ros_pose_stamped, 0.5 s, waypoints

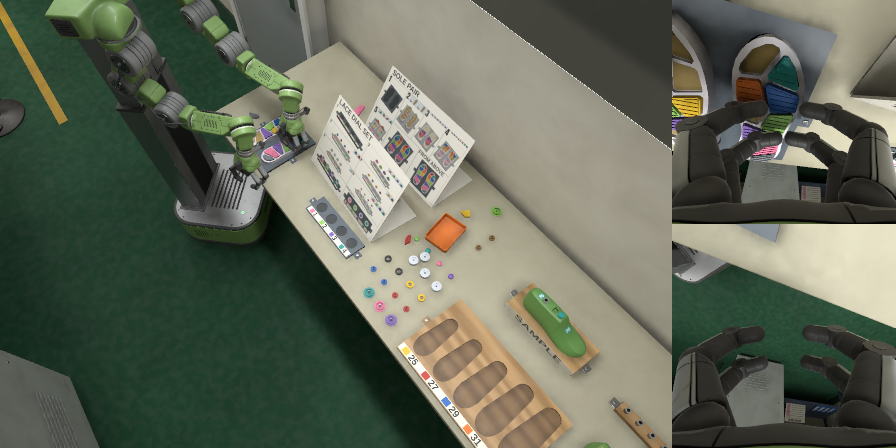R 398 -349 67, -8 -18 -98, 92 -40 0, 36, tips 18 -26 131, 18 26 131, -18 26 130, -18 -26 131. L 505 -149 36, -11 -16 -98, 84 -55 0, 30, tips 18 22 131, 18 -24 131, -18 -9 131, -18 9 131. Base. Camera 996 -1274 1593, -15 46 -88, 98 17 -8
right_pose: {position: {x: 0.3984, y: -0.3494, z: 0.0670}, orientation: {x: 0.831, y: 0.547, z: -0.082, w: 0.054}}
right_gripper: {position: 0.0359}
right_thumb: {thumb_x: 0.0184, thumb_y: -0.0257, thumb_z: 0.1310}
right_index: {index_x: 0.0184, index_y: 0.0262, index_z: 0.1307}
right_middle: {middle_x: -0.0184, middle_y: 0.0256, middle_z: 0.1305}
right_ring: {ring_x: -0.0184, ring_y: -0.0261, ring_z: 0.1306}
left_pose: {position: {x: 0.5049, y: -0.1485, z: 0.0357}, orientation: {x: 0.876, y: 0.472, z: -0.087, w: 0.047}}
left_gripper: {position: 0.0300}
left_thumb: {thumb_x: 0.0184, thumb_y: 0.0223, thumb_z: 0.1314}
left_index: {index_x: 0.0184, index_y: -0.0237, index_z: 0.1313}
left_middle: {middle_x: -0.0184, middle_y: -0.0088, middle_z: 0.1307}
left_ring: {ring_x: -0.0184, ring_y: 0.0090, ring_z: 0.1306}
base: {forward: 0.0000, left: 0.0000, turn_left: 0.000}

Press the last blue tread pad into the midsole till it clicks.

right_pose: {position: {x: 0.3983, y: -0.3494, z: 0.0671}, orientation: {x: 0.831, y: 0.547, z: -0.083, w: 0.055}}
right_gripper: {position: 0.0360}
right_thumb: {thumb_x: 0.0184, thumb_y: -0.0265, thumb_z: 0.1310}
right_index: {index_x: 0.0184, index_y: 0.0258, index_z: 0.1310}
right_middle: {middle_x: -0.0184, middle_y: 0.0257, middle_z: 0.1304}
right_ring: {ring_x: -0.0184, ring_y: -0.0256, ring_z: 0.1304}
left_pose: {position: {x: 0.5055, y: -0.1480, z: 0.0384}, orientation: {x: 0.876, y: 0.472, z: -0.086, w: 0.048}}
left_gripper: {position: 0.0380}
left_thumb: {thumb_x: 0.0184, thumb_y: 0.0256, thumb_z: 0.1304}
left_index: {index_x: 0.0184, index_y: -0.0280, index_z: 0.1304}
left_middle: {middle_x: -0.0184, middle_y: -0.0253, middle_z: 0.1307}
left_ring: {ring_x: -0.0184, ring_y: 0.0255, ring_z: 0.1307}
